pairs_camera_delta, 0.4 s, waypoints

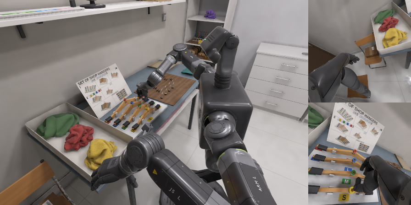R -85 -23 1148, -8 84 53, -61 -47 64, 13, tips 17 27 107, 17 67 108, 6 43 74, -10 40 66, -22 39 59. L -118 253 535, 0 82 57, 98 10 -15, 96, tips 15 12 123, 21 -106 124, 4 -106 125, -13 -107 122, -28 -104 102. Base. Camera 806, 0 -82 -57

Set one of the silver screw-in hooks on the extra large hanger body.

R: position x=+60 y=-44 z=+99 rotation rx=-2.5 ry=-7.5 rz=-2.5 grip=-3 thumb thumb_x=+1 thumb_y=+1 thumb_z=+0 index index_x=+1 index_y=-4 index_z=+0 middle middle_x=+0 middle_y=+0 middle_z=+0 ring ring_x=+0 ring_y=+0 ring_z=-1 little little_x=+0 little_y=+0 little_z=+0 | L: position x=+1 y=-1 z=+0 | base forward=+0 left=+0 turn_left=+0.0
